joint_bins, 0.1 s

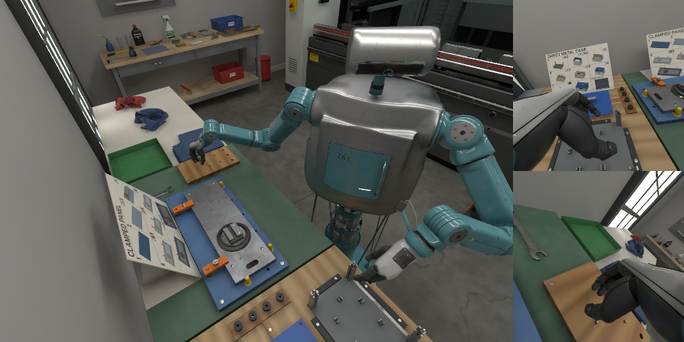R joints -14 29 61 107 8 -92 50, 175 -699 65, 8 0 -100, -14 -99 -1, 26, tips 16 27 124, 23 68 125, 6 68 125. L joints 37 41 -31 126 53 -75 53, 441 114 173, -10 -49 -87, -98 19 1, 37, tips 15 -11 124, 15 -82 126, 6 -44 74. Torso joints 365. Base. Camera 868 83 828, -64 -42 -65, -50 86 -7

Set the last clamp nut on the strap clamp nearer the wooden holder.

126 131 133 116 129 135 123 69 128 128 128 128 128 128 128 128 128 128 128 128 128 128 128 128 99 128 128 128 128 128 128 128 128 128 128 128 128 128
